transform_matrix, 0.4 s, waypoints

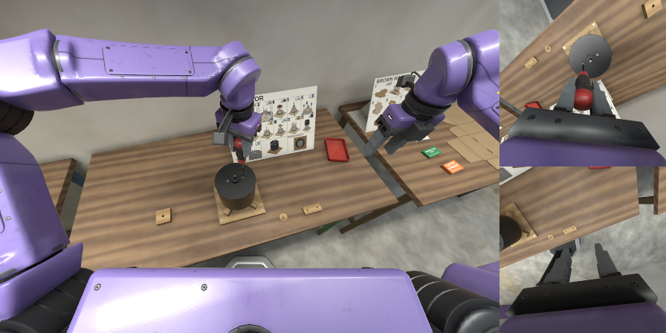R 404 -339 362, -1 0 -100, 7 -100 0, 46. L 418 25 342, 0 -1 -100, 50 87 -1, 29. Base. Head 0 57. Camera 117 0 720, 54 0 -84, 0 -100 0
right matrix: 0.998 0.069 -0.006 0.404 0.069 -0.998 -0.002 -0.339 -0.006 0.001 -1.000 0.362; gripper: 0.046
left matrix: -0.868 0.497 -0.004 0.418 0.497 0.868 -0.012 0.025 -0.003 -0.012 -1.000 0.342; gripper: 0.029
base: 0.000 0.000 0.000
head: 0.002 1.001

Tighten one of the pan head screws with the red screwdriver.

right matrix: 0.998 0.069 -0.008 0.406 0.069 -0.998 -0.002 -0.339 -0.008 0.001 -1.000 0.362
left matrix: -0.840 0.542 -0.014 0.419 0.542 0.840 -0.013 0.025 0.005 -0.019 -1.000 0.334; gripper: 0.000
head: 0.002 0.999
